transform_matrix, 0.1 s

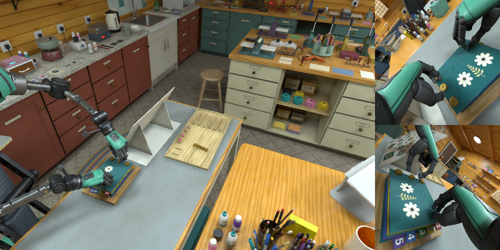R 517 75 81, 32 28 -91, 66 62 42, 3, tips 15 38 124, 23 56 126, 6 56 126, -10 40 66, -21 39 60. L 514 228 96, 0 1 -100, -89 45 0, 29, tips 15 -25 124, 24 -69 126, 6 -69 125, -10 -40 66, -21 -39 59. Base. Camera 988 -568 977, -12 78 -61, 99 17 1
right matrix: -0.680 0.660 0.321 0.517 0.733 0.620 0.278 0.075 -0.015 0.425 -0.905 0.081; gripper: 0.003; thumb: 0.015 0.038 0.124; index: 0.023 0.056 0.126; middle: 0.006 0.056 0.126; ring: -0.010 0.040 0.066; little: -0.021 0.039 0.060
left matrix: -0.451 -0.893 0.005 0.514 -0.893 0.451 0.011 0.228 -0.012 0.001 -1.000 0.096; gripper: 0.029; thumb: 0.015 -0.025 0.124; index: 0.024 -0.069 0.126; middle: 0.006 -0.069 0.125; ring: -0.010 -0.040 0.066; little: -0.021 -0.039 0.059
base: 0.000 0.000 0.000

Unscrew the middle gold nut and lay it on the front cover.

right matrix: -0.679 0.663 0.316 0.517 0.734 0.623 0.271 0.074 -0.017 0.415 -0.910 0.073; gripper: 0.016; thumb: 0.013 0.025 0.126; index: 0.023 0.055 0.125; middle: 0.006 0.055 0.126; ring: -0.010 0.041 0.066
left matrix: -0.450 -0.893 0.003 0.515 -0.893 0.450 0.011 0.228 -0.011 0.002 -1.000 0.095; index: 0.023 -0.069 0.126; middle: 0.006 -0.070 0.125; ring: -0.010 -0.040 0.065
